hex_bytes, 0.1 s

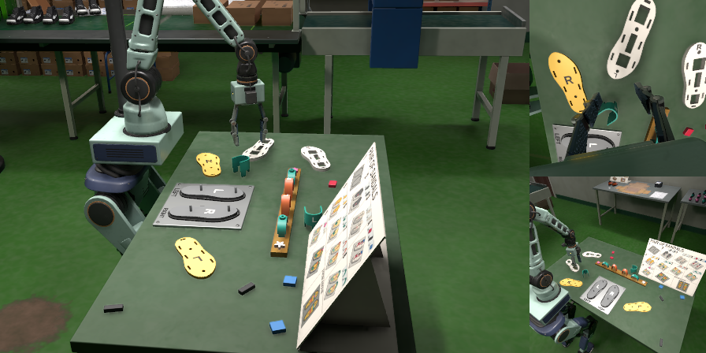R -67 705 1755, 0 100 -1, 96 0 27, 74. Base. Camera 1616, -1 43 90, 100 3 0

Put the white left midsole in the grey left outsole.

8A585F80080380A8E976F800800800
